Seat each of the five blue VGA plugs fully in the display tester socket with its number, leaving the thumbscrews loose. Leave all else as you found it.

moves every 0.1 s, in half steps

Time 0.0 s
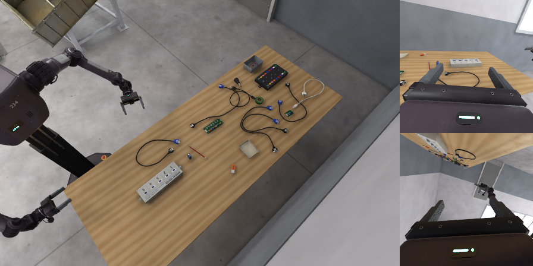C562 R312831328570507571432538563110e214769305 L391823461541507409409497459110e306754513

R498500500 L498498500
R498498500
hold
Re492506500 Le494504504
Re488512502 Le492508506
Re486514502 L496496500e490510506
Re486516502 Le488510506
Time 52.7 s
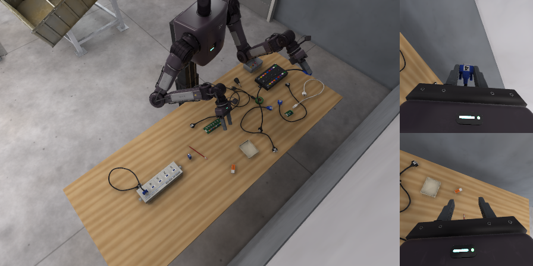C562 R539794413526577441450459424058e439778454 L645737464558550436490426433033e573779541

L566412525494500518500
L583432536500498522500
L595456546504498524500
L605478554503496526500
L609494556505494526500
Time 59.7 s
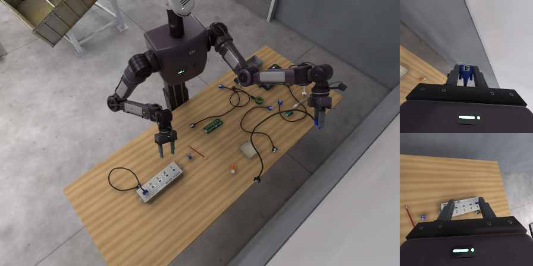C562 R455794369500577436424459450058e379778447 L627723373511573433493433426033e561734455

B501494492
B501494493
B501495494
B501496495
B499502503
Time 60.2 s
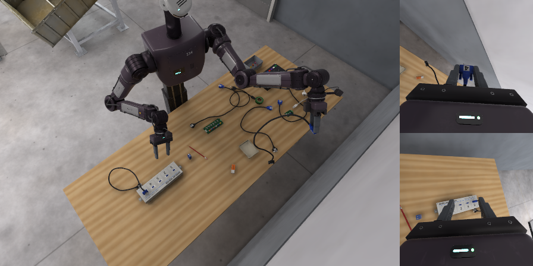C562 R449794368499577436422459452058e375778447 L621723367509573433491433426033e558734450

B497509512
B496511515
hold
hold
hold
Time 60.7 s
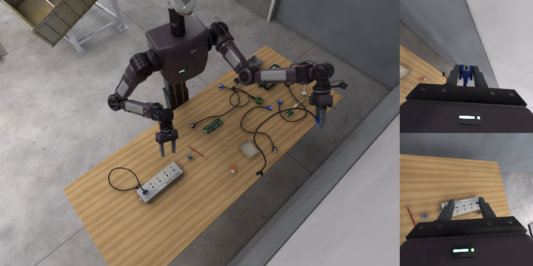C562 R457793371500576435424458450058e379778447 L630723376511573433494433426033e561734456

hold
hold
hold
hold
hold
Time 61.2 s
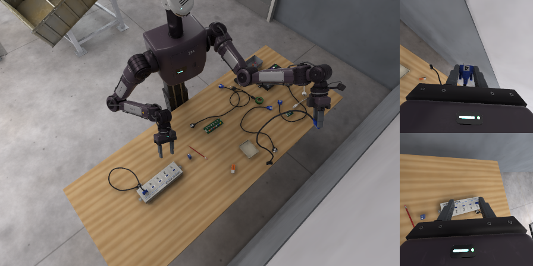C562 R455794370501577436424459450058e379778447 L627723374511573433493433426033e561734456

hold
hold
hold
hold
hold
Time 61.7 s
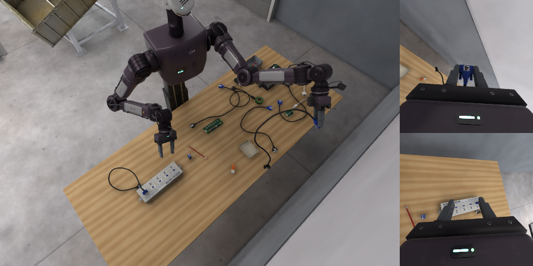C562 R455794370501577436424459450058e379778447 L627723374511573433493433426033e561734456

hold
L500498506
B500501502
B499503504
B499505506
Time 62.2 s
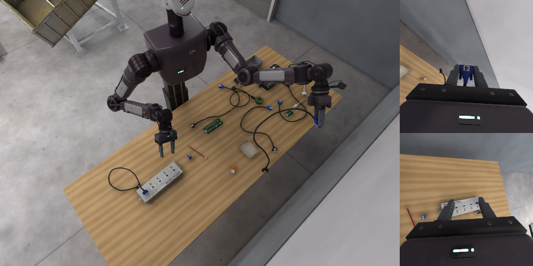C562 R456794370501577436424459449058e380778447 L628723375511573433493433426033e562734457

B499505506
B500499499
hold
hold
hold
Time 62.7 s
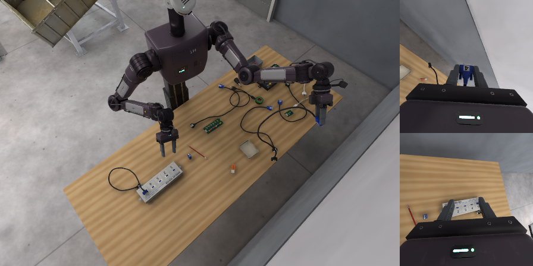C562 R457794370501577436425459449058e380778447 L629723377512573433494433426033e562734458

hold
hold
B500498498
B498490488
B496479473
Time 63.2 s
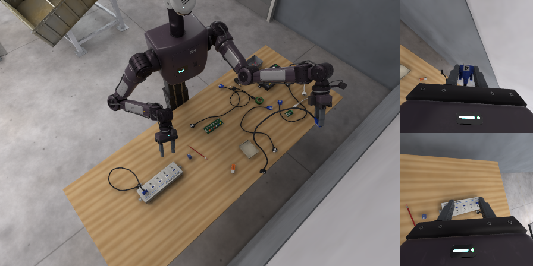C562 R456793371501576436424458450058e377778448 L629723376511573433493433426033e560734455

B493467458
B491457446
B489451438
B489448435
B488447434
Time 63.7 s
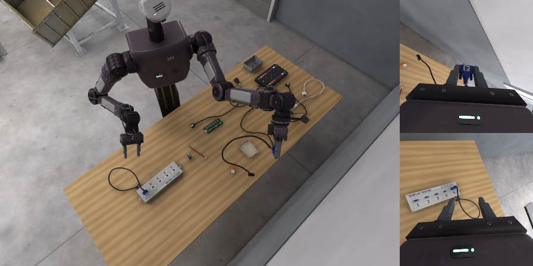C562 R401794368487577437415459467058e344778461 L570723335497574433477434429033e524734430

B489450437
B490457444
B492464454
B495474467
B497486482
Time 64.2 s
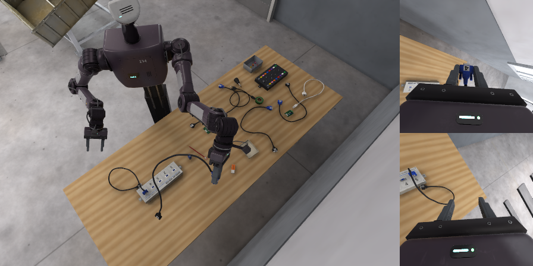C562 R353794377475577441410459484058e315778478 L513722313484574434464434435033e487734413

B500494491
B504491487
B509482473
B513472457
B516463444
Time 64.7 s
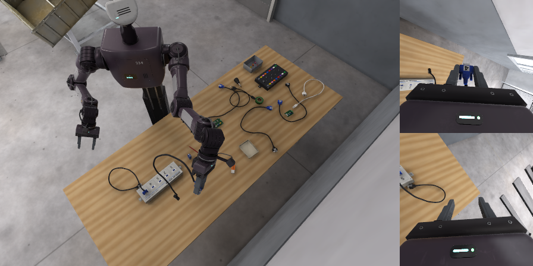C562 R339793380469576443410458493058e307778484 L493724301476573436459433439033e471734404

B518456436
B519453432
B519454432
B518457436
B516462443
